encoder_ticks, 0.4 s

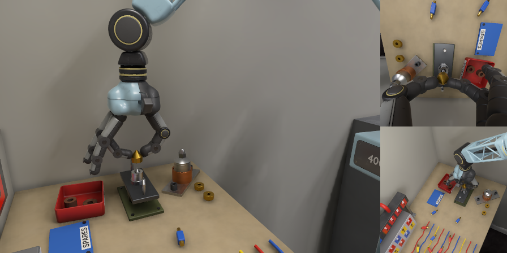R joints 45 32 24 107 -16 43 -22, 634 -279 118, 3 2 -100, 99 16 3, 18, tips 0 -23 159, 30 95 175, 0 18 161, -30 103 173. Torso joints 503. Camera 666 325 368, -25 -92 -29, -96 26 0
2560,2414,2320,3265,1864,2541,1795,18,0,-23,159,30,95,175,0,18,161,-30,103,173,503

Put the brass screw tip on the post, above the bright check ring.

2560,2416,2317,3261,1861,2540,1794,3,0,-13,153,30,95,176,0,1,152,-30,103,173,502
